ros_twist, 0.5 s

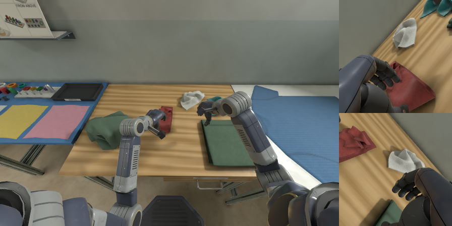R 495 -171 243, 0 0 -100, 97 25 -1, 55, tips 15 12 124, 21 82 125, 4 82 125, -13 82 122, -28 84 109. L 503 46 190, 24 -13 -96, -86 43 -28, 41, tips 15 -19 124, 21 -75 126, 4 -76 126, -12 -76 122, -27 -78 109. Base. Head 0 49. Camera 111 -1 726, 66 0 -75, 0 -100 0

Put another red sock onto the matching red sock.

right_twist: {linear: {x: 0.000, y: 0.000, z: 0.000}, angular: {x: 0.00, y: 0.00, z: 0.00}}
right_gripper: {position: 0.055}
right_thumb: {thumb_x: 0.000, thumb_y: 0.000, thumb_z: 0.000}
right_index: {index_x: 0.000, index_y: 0.000, index_z: 0.000}
right_middle: {middle_x: 0.000, middle_y: 0.000, middle_z: 0.000}
right_ring: {ring_x: 0.000, ring_y: 0.000, ring_z: 0.000}
right_little: {little_x: 0.000, little_y: 0.000, little_z: 0.000}
left_twist: {linear: {x: 0.002, y: -0.022, z: -0.071}, angular: {x: -0.05, y: -0.10, z: -0.04}}
left_gripper: {position: 0.042}
left_thumb: {thumb_x: 0.000, thumb_y: 0.000, thumb_z: 0.000}
left_index: {index_x: 0.000, index_y: 0.000, index_z: 0.000}
left_middle: {middle_x: 0.000, middle_y: 0.000, middle_z: 0.000}
left_ring: {ring_x: 0.000, ring_y: 0.000, ring_z: 0.000}
left_little: {little_x: 0.000, little_y: 0.000, little_z: 0.000}
cmd_vel: {linear: {x: 0.000, y: 0.000}, angular: {z: 0.000}}
head: {pan: 0.00, tilt: 0.00}
